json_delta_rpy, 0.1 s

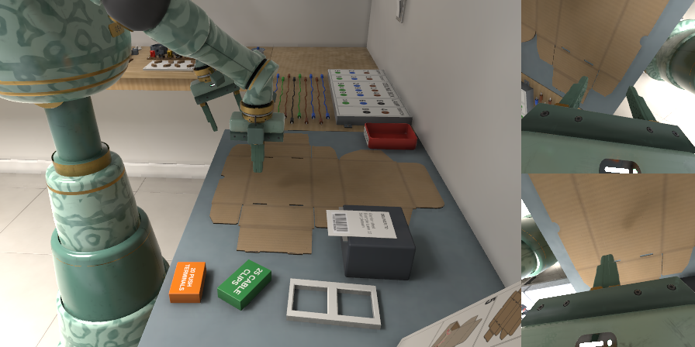R 415 -10 77, -1 3 -100, 100 0 -1, 0. L 325 152 116, 30 4 -95, -93 -21 -30, 70. Base. Camera 506 -801 518, -9 86 -50, 100 10 -2

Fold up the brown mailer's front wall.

{"left": {"position": {"x": -2.7, "y": -0.7, "z": -0.5}, "rotation": {"roll": 0.6, "pitch": -0.7, "yaw": -3.1}}}
